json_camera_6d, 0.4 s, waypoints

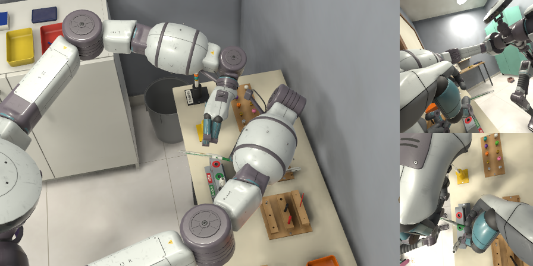R 93 86 1566, -57 82 5, 3 -4 100, 0, tips 24 47 133, 27 67 136, 9 56 79. L 19 30 1554, -22 91 36, 6 -35 93, 10, tips 24 -36 133, 26 -80 135, 8 -54 93. Base. Camera 2241, -3 -59 -81
{"right": {"position": [0.093, 0.086, 1.566], "rotation": [-0.824, -0.566, -0.001, 0.028, -0.042, 0.999], "gripper": 0.000, "thumb": [0.024, 0.047, 0.133], "index": [0.027, 0.067, 0.136], "middle": [0.009, 0.056, 0.079]}, "left": {"position": [0.019, 0.030, 1.554], "rotation": [-0.974, -0.224, -0.021, 0.062, -0.354, 0.933], "gripper": 0.010, "thumb": [0.024, -0.036, 0.133], "index": [0.026, -0.080, 0.135], "middle": [0.008, -0.054, 0.093]}, "base": [0.000, 0.000, 0.000]}

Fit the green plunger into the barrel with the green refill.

{"right": {"position": [0.093, 0.086, 1.566], "rotation": [-0.824, -0.567, -0.001, 0.028, -0.042, 0.999], "gripper": 0.000, "thumb": [0.025, 0.051, 0.132], "index": [0.028, 0.061, 0.132], "middle": [0.009, 0.056, 0.079]}, "left": {"position": [0.029, 0.055, 1.562], "rotation": [-0.970, -0.244, 0.011, 0.092, -0.323, 0.942], "gripper": 0.010, "thumb": [0.024, -0.037, 0.133], "index": [0.026, -0.080, 0.135], "middle": [0.009, -0.054, 0.093]}, "base": [0.000, 0.000, 0.000]}
